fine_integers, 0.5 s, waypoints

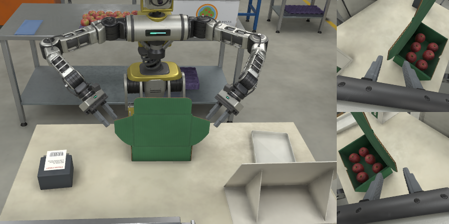R 538 -230 205, 38 62 -69, 86 -51 1, 46. L 572 178 204, 27 -67 -70, -93 -37 -1, 46. Base. Camera 1730 -169 1062, -81 12 -57, 12 99 3
53799,-22999,20503,-22453,-12803,-9646,4627,57174,17838,20378,21062,-14420,9032,4592,0,0,0

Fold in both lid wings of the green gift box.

53540,-19576,17409,-22419,-12852,-9578,1627,56072,14455,17435,21046,-14390,9045,1591,-2,-2,0
